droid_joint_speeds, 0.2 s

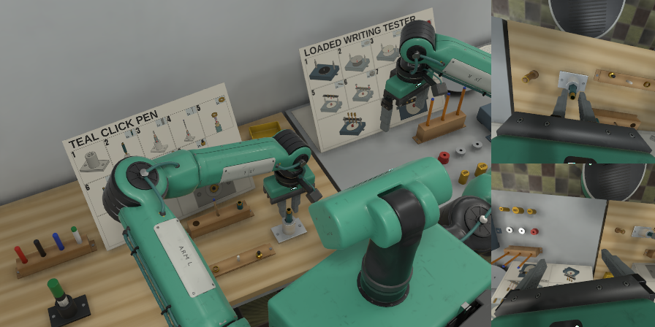R joints 116 87 -89 123 -74 112 -141, 389 -451 1070, 0 0 -100, 0 100 0, 110. L joints 109 -3 -108 99 -73 70 -99, 438 -139 914, 1 0 -100, 25 97 1, 22. Torso joints 561. Camera -212 424 2035, 55 -38 -74, -61 -79 -5

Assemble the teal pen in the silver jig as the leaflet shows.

[0.00, -0.01, 0.00, 0.00, 0.00, 0.00, 0.01, 0.00, 0.10, 0.28, 0.08, 0.22, 0.05, 0.09, -0.06, 0.80, 0.000]
